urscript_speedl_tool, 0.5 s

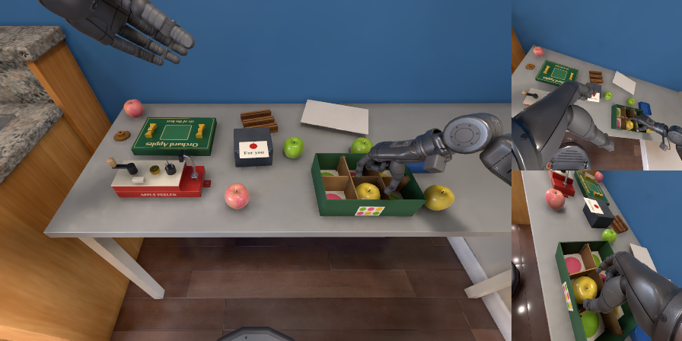R 300 472 382, -3 100 -8, -70 4 71, 41, tips 15 8 125, 15 84 125, 6 44 64, -10 42 57, -22 41 51. L -97 122 337, 81 59 3, 28 -35 -89, 96, tips 15 12 123, 21 -106 124, 4 -106 125, -13 -107 122, -28 -104 102. Base. Head 0 46. Camera 571, 0 75 66, 100 0 0

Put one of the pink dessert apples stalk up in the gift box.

speedl(in_tool([0.004, -0.003, -0.056, 0.00, 0.00, 0.00]), a=5) # right
rq_move(147) # right
set_thumb([0.000, 0.000, 0.000]) # right
set_index([0.000, 0.000, 0.000]) # right
set_middle([0.000, -0.001, 0.013]) # right
set_ring([0.000, -0.003, 0.012]) # right
set_little([0.001, -0.001, 0.010]) # right
speedl(in_tool([0.000, 0.000, 0.000, 0.00, 0.00, 0.00]), a=5) # left
rq_move(0) # left
set_thumb([0.000, 0.000, 0.000]) # left
set_index([0.000, 0.000, 0.000]) # left
set_middle([0.000, 0.000, 0.000]) # left
set_ring([0.000, 0.000, 0.000]) # left
set_little([0.000, 0.000, 0.000]) # left
set_base([0.000, 0.000, 0.000])
set_head([0.00, 0.00])
